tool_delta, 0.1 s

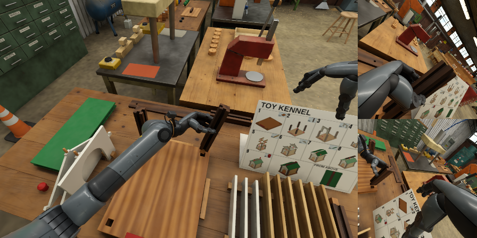R 378 315 345, 0 100 -1, -42 0 91, 96, tips 17 -13 122, 29 106 123, 6 107 125, -18 107 121. L 127 503 403, 94 20 -27, -23 -19 -95, 27, tips 17 -24 123, 25 -68 125, 6 -68 124, -14 -68 121. Base. Head 0 49. Camera 700, 0 75 66, 100 0 0

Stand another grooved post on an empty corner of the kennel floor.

R500500500t500500500i500500500r500500500 L485499504500501500485t505460483i498525491m500514495r501507498 B500500500
